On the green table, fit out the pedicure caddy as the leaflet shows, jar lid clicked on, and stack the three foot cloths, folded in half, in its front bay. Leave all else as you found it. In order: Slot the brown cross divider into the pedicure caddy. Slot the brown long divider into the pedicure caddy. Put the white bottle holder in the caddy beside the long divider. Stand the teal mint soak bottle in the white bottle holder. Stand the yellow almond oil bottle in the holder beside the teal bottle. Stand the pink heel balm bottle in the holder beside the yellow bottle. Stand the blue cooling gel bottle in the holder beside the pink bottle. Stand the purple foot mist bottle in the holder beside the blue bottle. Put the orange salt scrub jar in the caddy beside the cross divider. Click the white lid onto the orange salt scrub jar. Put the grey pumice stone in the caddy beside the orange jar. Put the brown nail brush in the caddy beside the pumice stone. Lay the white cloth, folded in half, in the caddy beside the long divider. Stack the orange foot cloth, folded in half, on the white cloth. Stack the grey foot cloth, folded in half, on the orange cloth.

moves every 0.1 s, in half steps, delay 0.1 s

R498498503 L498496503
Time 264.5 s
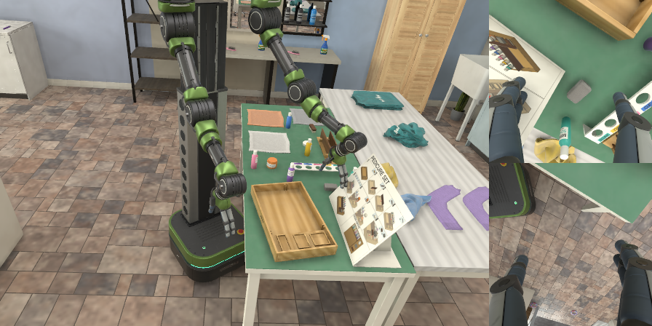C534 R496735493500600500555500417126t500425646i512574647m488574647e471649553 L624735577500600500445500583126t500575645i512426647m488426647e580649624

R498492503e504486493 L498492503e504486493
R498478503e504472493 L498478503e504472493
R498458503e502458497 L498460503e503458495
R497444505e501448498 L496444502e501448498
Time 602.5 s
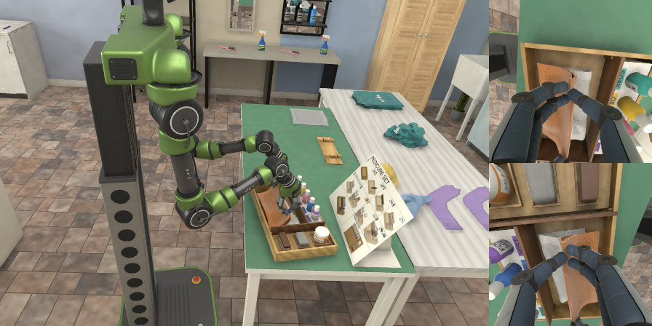C534 R564738516500600500402500480000t500487645i512502646m488503646e474700469 L556738563500600500598500520000t500504644i512488644m488492647e454700570

R524526504 L523526506
R524524504 L521526505
R521522505 L521524505
R519520505 L519522505
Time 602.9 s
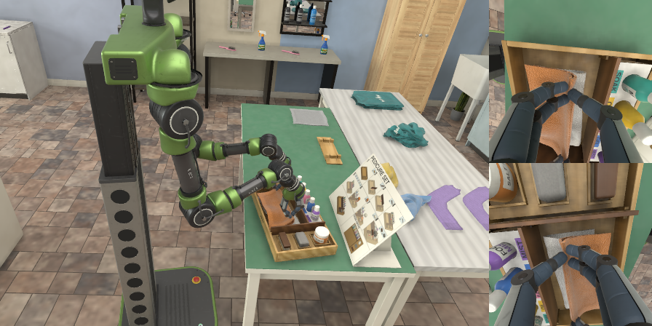C534 R568742517500600500402500480000t500487645i512502646m488503646e476700470 L560743564500600500598500520000t500504644i512488644m488492647e457700570

R516520504 L516520504
R512518502 L510518503
R508516501 L508516503
R504514501 L504514501
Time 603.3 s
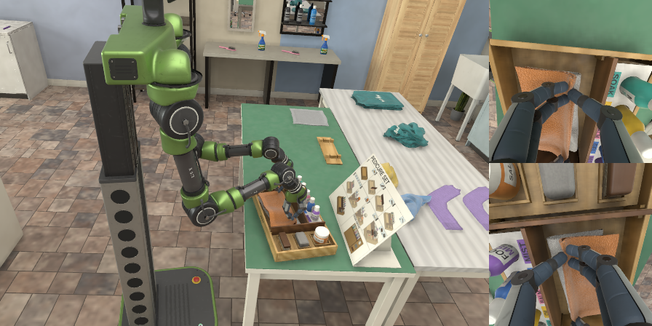C534 R571746518500600500402500480000t500487645i512502646m488503646e479699472 L562746564500600500598500520000t500504644i512488644m488492647e459699570

R500510498 L502510500
hold
R498502498
hold
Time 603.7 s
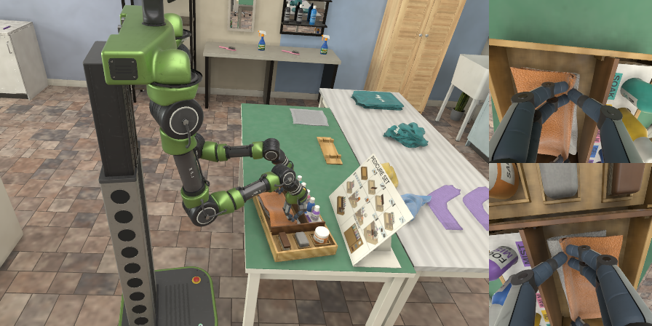C534 R571748518500600500402500480000t500487645i512502646m488503646e479699472 L563748564500600500598500520000t500504644i512488644m488492647e460699570

hold
Rt500518492i500489494m500486493 Lt500485491i500507497m500516492
Rt500508496i500501498m500499497 Lt500496497i500502500m500506496
Rt500497500i500514501m500512500 Lt500509501i500497502m500495499
Rt500492501i500517501m500517500 Lt500513502i500495503m500491500
Rt500490501i500517501m500517500 Lt500514502i500495502m500490500
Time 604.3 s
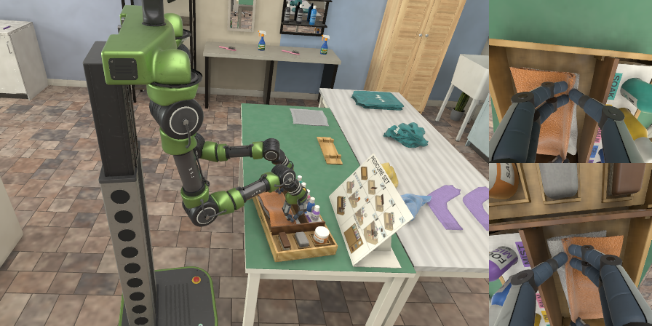C534 R571748518500600500402500480004t500487644i512508646m488508646e479699472 L563748564500600501598500520002t500508644i512487645m488490646e460699570

Rt500493501i500510500m500511500 Lt500509501m500493500
Rt500498500i500504500m500504500 L498498500t500503500m500497500
hold
Lm500501500
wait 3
R498494500 L498494500
R498486500 L498486500
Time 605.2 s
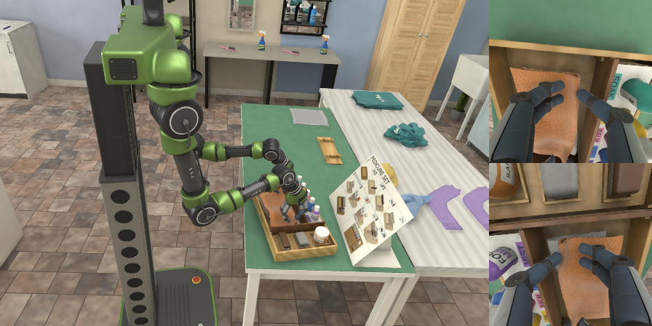C534 R571748518500600500402500480025t500479645i512521646m488520646e479699472 L563748564500600501598500520019t500519646i512483647m488483646e460699570

R498476500 L498476500
R498468500 L498468500
R498464500 L498464500
R498466500 L498466500
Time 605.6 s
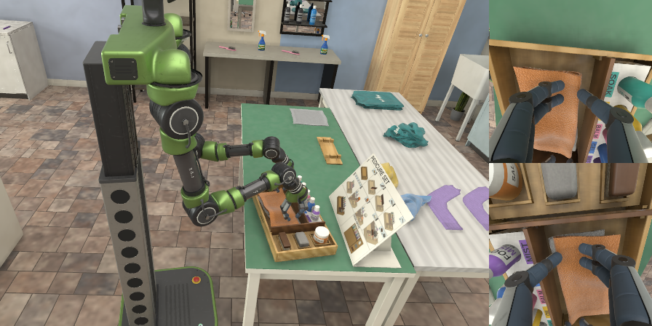C534 R571745518501600500402500480025t500479645i512521646m488520646e479699472 L563745565500600501598500520019t500519646i512483647m488483646e460699570

R498474500 L498474500
R498482500 L500484500
hold
R498496500
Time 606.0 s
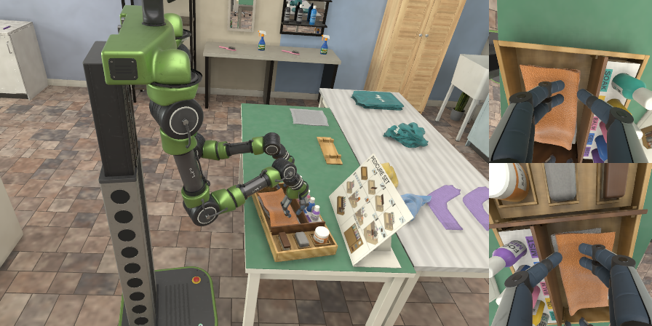C534 R571740518501600500402501480025t500479645i512521646m488520646e480699472 L563741565500600501598499520019t500519646i512483647m488483646e461699569

hold
hold
R492490497t500497500i500502500m500503500 L490488497t500506500i500494500m500494500
R485480494500502502500 L483478493498500502500
R477468491 L475466490t500505500
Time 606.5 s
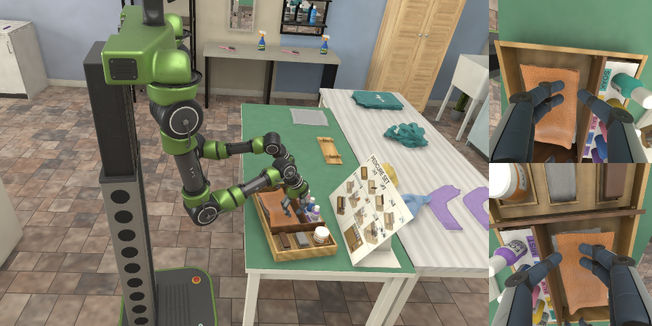C534 R571740518500600500402500480025t500478645i512521646m488521646e480699472 L563740565500600501598500520020t500519646i512482647m488483646e461699569

R473460490 L472460488500502502500
R471456490500502502500i500501500 L470454485500502502500
R471456490 L470454485
R473458490499502504500 L472458488500502502500
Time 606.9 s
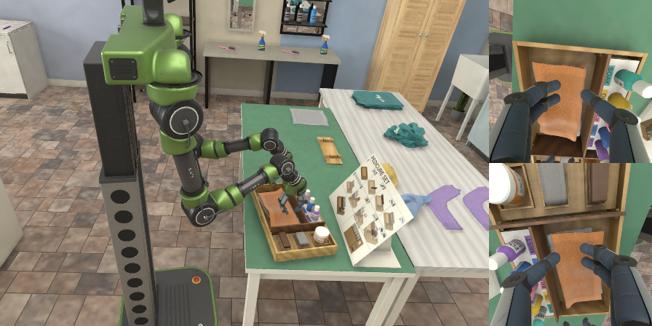C534 R568734516500600500402500481030t500476645i512523646m488523646e478700471 L559734563500600500598500520030t500524646i512477647m488477646e459700569

R477464491 L475464490500502502500
R483476493 L483476493
hold
L494494497
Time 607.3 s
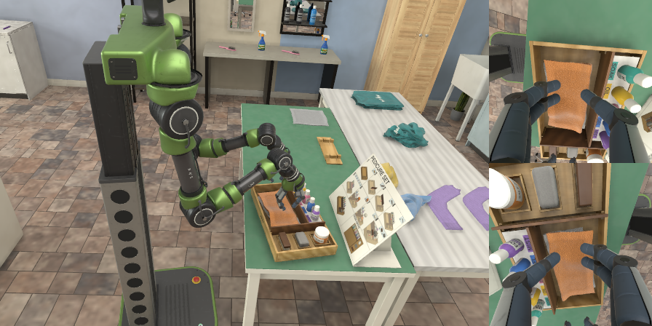C534 R564729515498600500402498482030t500476645i512523646m488523646e477700471 L555728561499600500598501519030t500524646i512477647m488477646e458700569

hold
hold
hold
B500501500
B500504500
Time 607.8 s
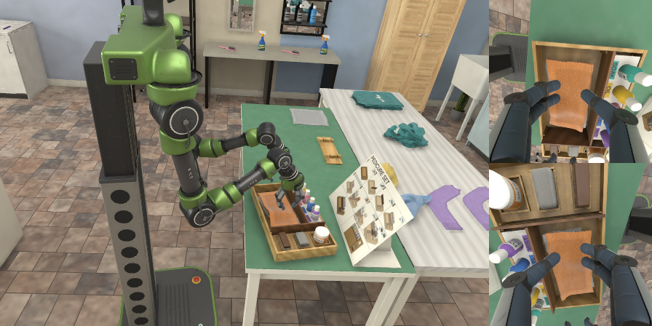C534 R564728515498600500402498482030t500476645i512523646m488523646e477700470 L555728561498600500598502519030t500524646i512477647m488477646e457700569

B501508499
B502512499
B502517498
B502521498
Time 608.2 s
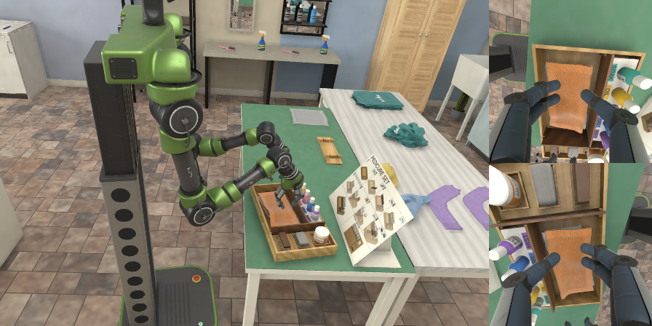C534 R563728517498600500402498482030t500476645i512523646m488523646e476700473 L555728563498600500598502518030t500524646i512477647m488477646e457700572

B503525498
B503529498
B503533497
B504536496
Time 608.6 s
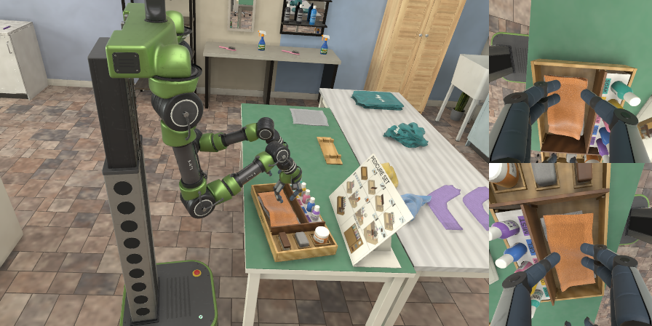C534 R563728527498600500402498482030t500476645i512523646m488523646e475700484 L554728573498600500598502518030t500524646i512477647m488477646e457700583

R498498502 B505540496
B505544496
B505547496
B506550496
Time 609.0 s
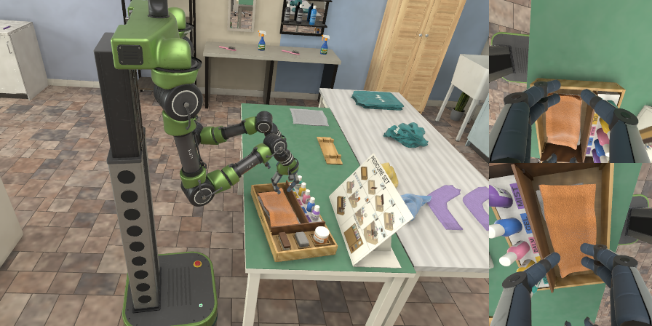C534 R562728542498600500401498484030t500476645i512523646m488523646e474700500 L554728589498600500599502517030t500524646i512477647m488477646e456700599

B506554496
B506557495
B506559494
B507561494
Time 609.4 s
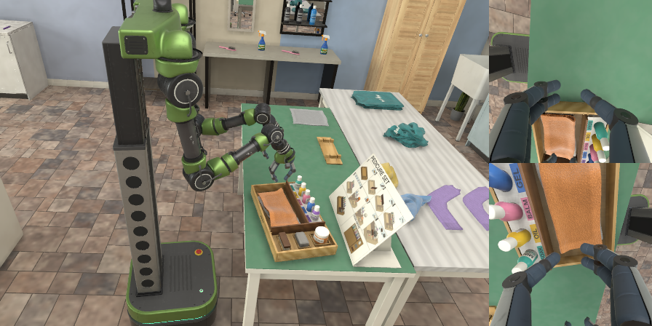C534 R560728564498600500401498485030t500476645i512523646m488523646e472700523 L553728610498600500599502515030t500524646i512477647m488477646e456700622

B508564495
B508566494
B508568494
B508570494
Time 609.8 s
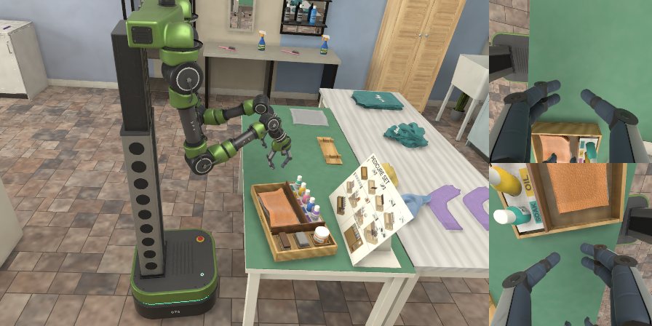C534 R559728589498600500401498487030t500476645i512523646m488523646e470700550 L553728636498600500599502514030t500524646i512477647m488477646e456700649

B508571494
B508572493
B508573493
B508574493
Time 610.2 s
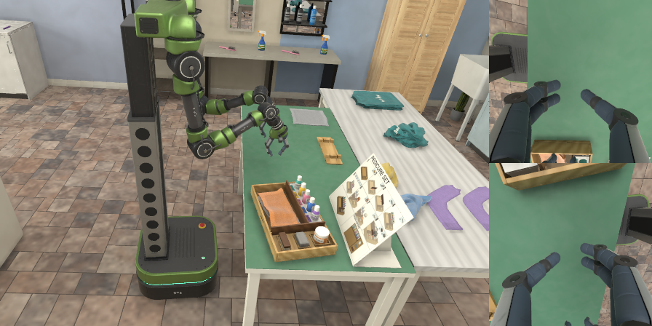C534 R558728617498600500401498488030t500476645i512523646m488523646e469700579 L553728664498600500599502512030t500524646i512477647m488477646e456700679

B508574494
B508575494
B509575493
B509574493
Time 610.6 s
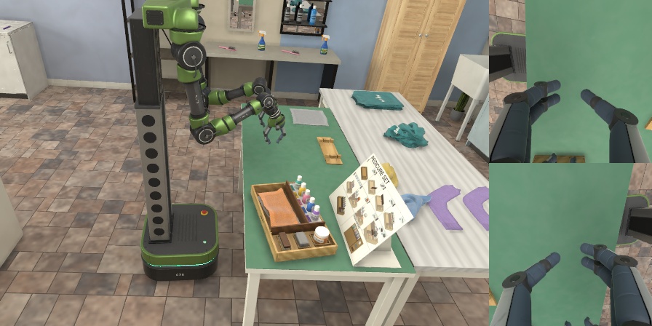C534 R558728647498600500400498490030t500476645i512523646m488523646e468700611 L553728694498600500600502510030t500524646i512477647m488477646e457700711

B508573494
B508573494
B508572493
B508571493
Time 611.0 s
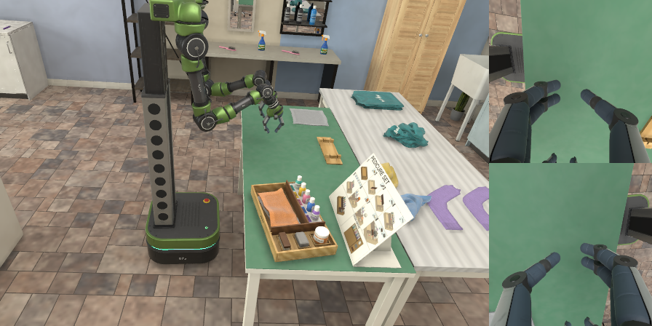C534 R559728677498600500400498492030t500476645i512523646m488523646e467700642 L555728724498600500600502508030t500524646i512477647m488477646e459700742

B508569494
B508567494
B508565494
B507564494
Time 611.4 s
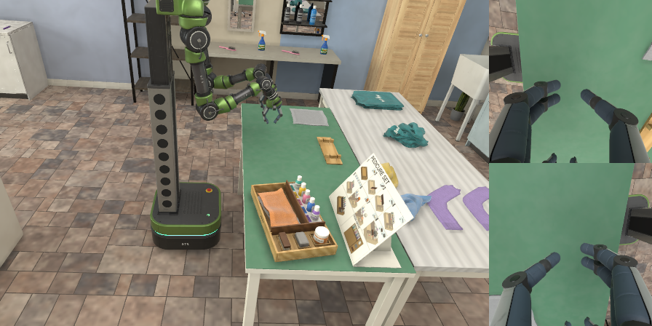C534 R559728705498600500400498494030t500476645i512523646m488523646e468700672 L557728751498600500600502506030t500524646i512477647m488477646e461700772

B507561495
B506558495
B506556495
B506553495
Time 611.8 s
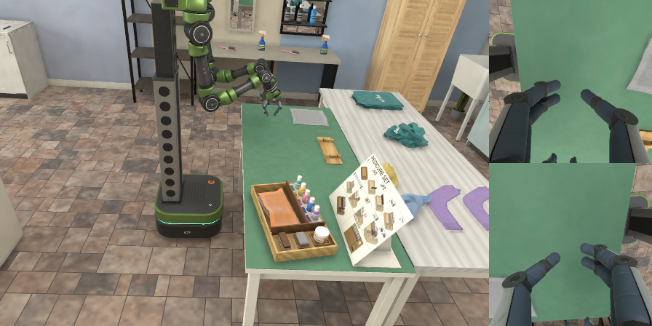C534 R561728729498600500400498496030t500476645i512523646m488523646e468700698 L559728776498600500600502504030t500524646i512477647m488477646e464700798

B506549496
B505546496
B505543496
B504539496
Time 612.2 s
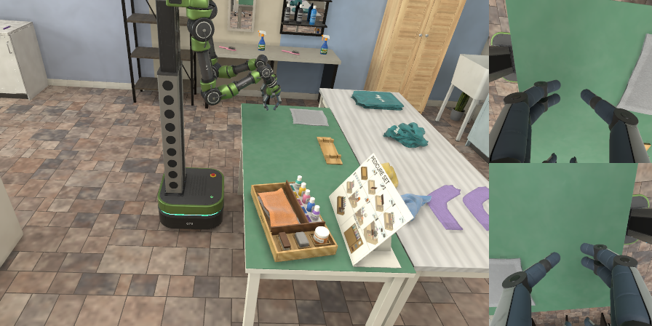C534 R562728749498600500400498497030t500476645i512523646m488523646e469700719 L561728796498600500600502503030t500524646i512477647m488477646e466700819

B504536497
B503532497
B503528498
B503523498
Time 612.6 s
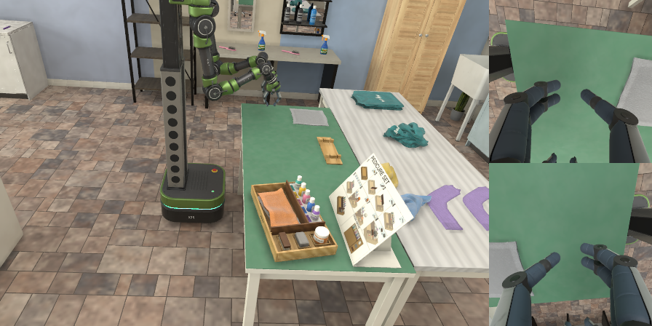C534 R563728764498600500400498498030t500476645i512523646m488523646e470700734 L562728811498600500600502502030t500524646i512477647m488477646e468700835

B502520498
B502515499
B501511499
B501507499
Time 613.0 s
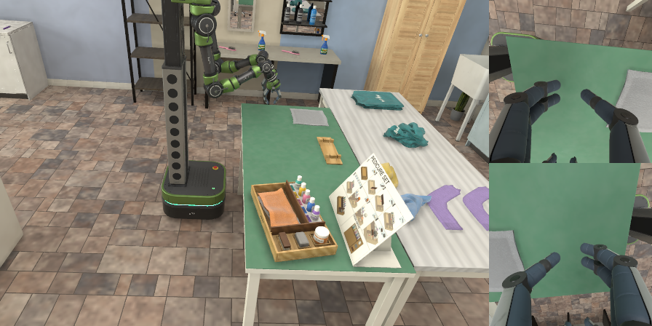C534 R564728772498600500400498499030t500476645i512523646m488523646e471700743 L563728819498600500600502501030t500524646i512477647m488477646e469700844

hold
hold
hold
R518496498 L518496498
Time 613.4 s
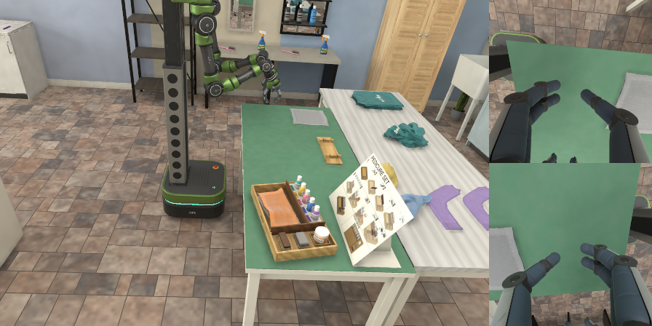C534 R564728773498600500400498499030t500476645i512523646m488523646e471700745 L563728820498600500600502501030t500524646i512477647m488477646e469700845

R538492497 L540492497
R562488496 L562490498
R578488496 L578488498
R590486494500502500500 L590486496
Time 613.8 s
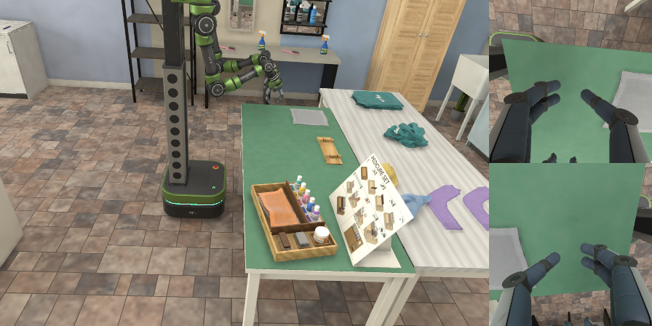C534 R569727773498600500400498499030t500476645i512523646m488523646e475699746 L568727820498600500600502501030t500524646i512477647m488477646e474699844

R596484493 L598484493
R604480493 L606482493500502498500
R608480493 L610482493
R614478493 L614482493
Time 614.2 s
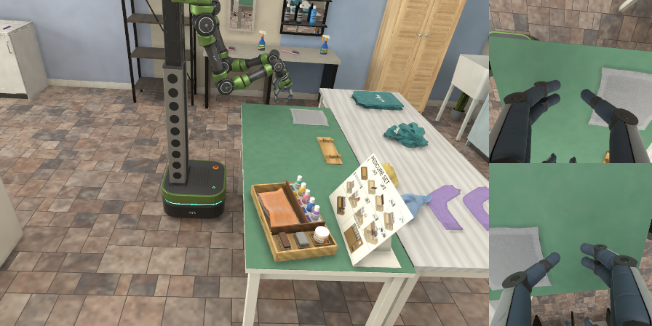C534 R584725772497600500400497500030t500476645i512523646m488523646e489695749 L584725819498600500600502501030t500524646i512477647m488477646e488695841

R616480491 L618480493
R616478491500502500500 L618480493
R614480491 L618480495500502498500
R610478491 L612480495
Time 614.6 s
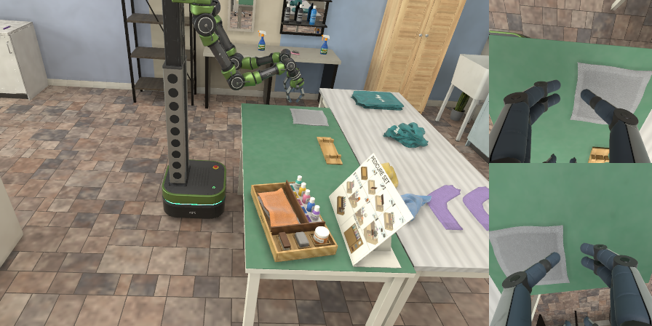C534 R603723771497600500400497500030t500476645i512523646m488523646e505687751 L603723818498600500600502500030t500524646i512477647m488477646e504686838

R606480493 L606480493
R598480493 L598482493
R590482494 L592484494
R580484494 L582486496
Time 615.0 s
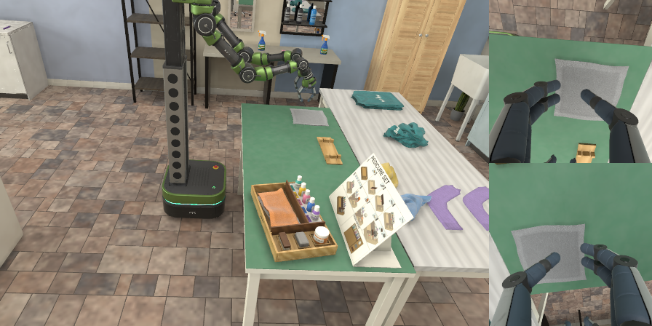C534 R621720769496600500400496501030t500476645i512523646m488523646e521675752 L621720817498600500600502499030t500524646i512477647m488477646e520674835

R568486496 L568486496
R544488497 L544490499
hold
hold
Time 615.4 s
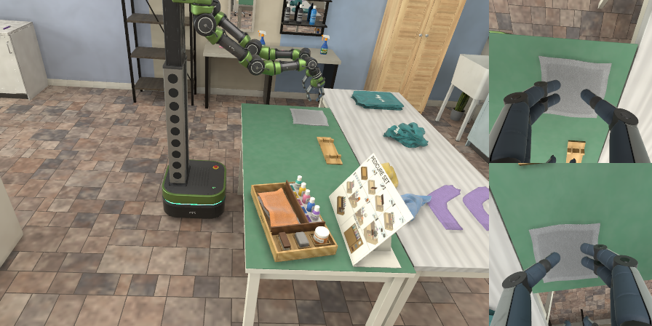C534 R633718769496600500400496501030t500476645i512523646m488523646e531662753 L633718816498600500600502499030t500524646i512477647m488477646e531660834

hold
hold
hold
R498500500
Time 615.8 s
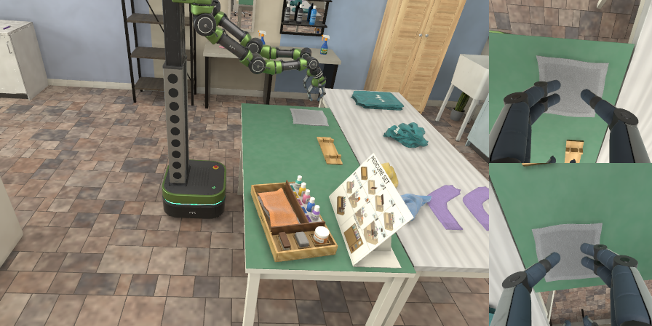C534 R634717769497600500400497501030t500476645i512523646m488523646e532661753 L634718816499600500600501499030t500524646i512477647m488477646e532659834

hold
R496506500e506498500 L496504500e506498500
R496518500e506512500 L496518500e506510500
R496536500e506528500 L496536500e508526500
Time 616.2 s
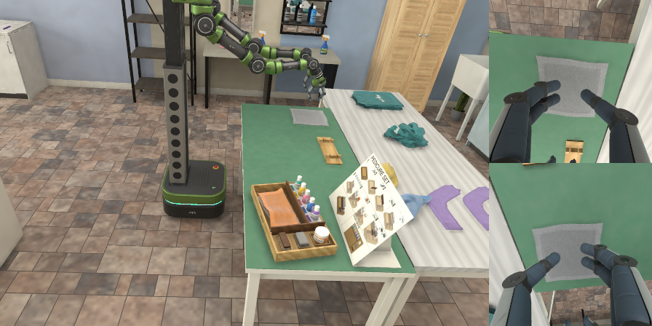C534 R634718769497600500400497501030t500476645i512523646m488523646e532661753 L634718816499600500600501499030t500524646i512477647m488477646e532659834

R496554500e506540500 L496554500e508536500
R498562500e506544500 L498560500e508542500
R498560500e506546500 L498560500e506544500
R498554500e506546500 L496554500e506546500
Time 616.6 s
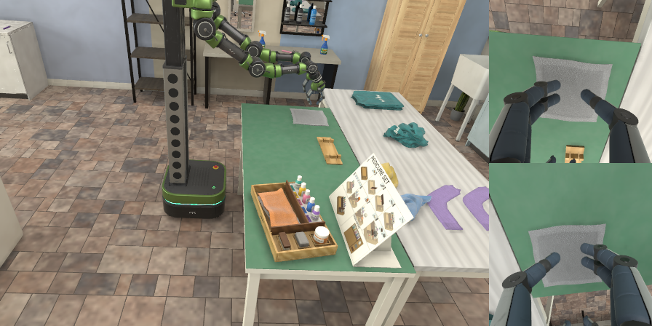C534 R634726769497600500400497501030t500476645i512523646m488523646e532668753 L634726816499600500600501499030t500524646i512477647m488477646e532665834

R496550500e506546500 L496552500e506546500
R496552500e506546500 L494552500e506546500
R496552500e506546500 L496552500e506544500
R496552500e506546500 L496552500e506544500
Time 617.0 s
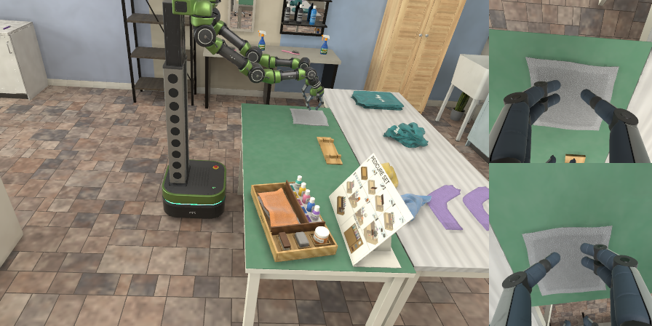C534 R634735769497600500400497501030t500476645i512523646m488523646e532677753 L634735816499600500600501499030t500524646i512477647m488477646e532674834

R498550500e506546500 L496550500e506544500
R496550500e506546500 L496550502e506544500
R496544500e506544500 L496544502e506544500
R496532500e506542500 L496532502e506540500
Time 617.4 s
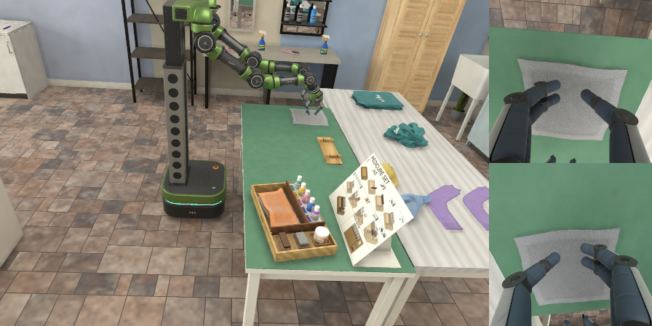C534 R634743769497600500400497501030t500476645i512523646m488523646e532685753 L634744816499600500600501499030t500524646i512477647m488477646e532682834

Re506524500 Le506524500
L496506500
hold
hold
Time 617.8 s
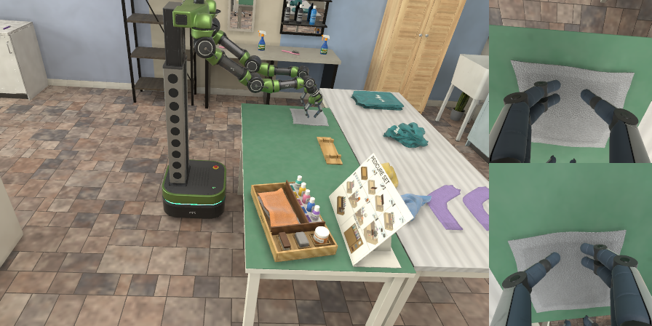C534 R634747769497600500400497501030t500476645i512523646m488523646e532691753 L634748816499600500600501499030t500524646i512477647m488477646e532689834

hold
hold
R498510500 L498508500
R498520500500502500500 L498518502
R498532502 L498528502500502500500
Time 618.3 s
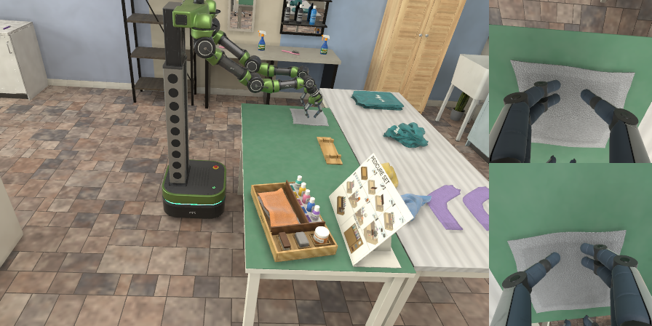C534 R634748769497600500400497501030t500476645i512523646m488523646e532691753 L634748816499600500600501499030t500524646i512477647m488477646e532689834

R498538502 L496534504
R498540502 L496536504
R496536502 L496532504
R496526502 L496526502
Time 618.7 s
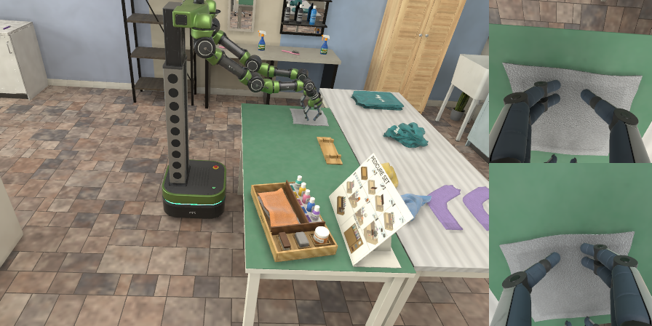C534 R634754769496600500400496501030t500476645i512523646m488523646e533690754 L634754816498600500600502499030t500524646i512477647m488477646e533688834

R496520502 L496518500
R498514500 L496514500
R496512500 L496512500
R496508500
